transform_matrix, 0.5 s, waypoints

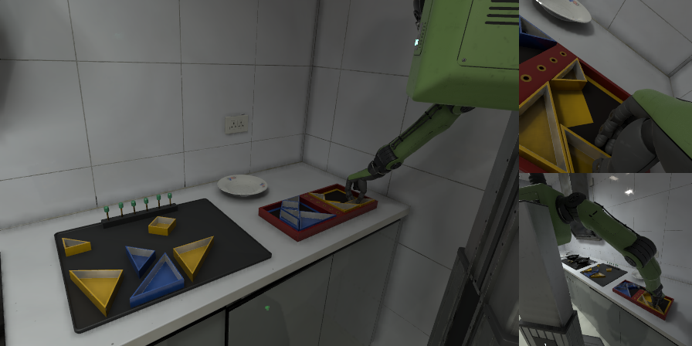R 162 -575 36, -3 1 -100, 81 -58 -3, 13, tips 15 33 125, 24 61 125, 6 61 125, -10 40 65. Base. Camera 205 591 550, 26 -90 -36, -95 -30 6
matrix: 0.584 0.811 -0.028 0.162 0.812 -0.584 0.009 -0.575 -0.009 -0.028 -1.000 0.036; gripper: 0.013; thumb: 0.015 0.033 0.125; index: 0.024 0.061 0.125; middle: 0.006 0.061 0.125; ring: -0.010 0.040 0.065
base: 0.000 0.000 0.000

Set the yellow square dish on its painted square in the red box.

matrix: 0.584 0.810 -0.055 0.162 0.812 -0.583 0.035 -0.576 -0.003 -0.065 -0.998 0.062; middle: 0.006 0.060 0.125; ring: -0.010 0.040 0.066
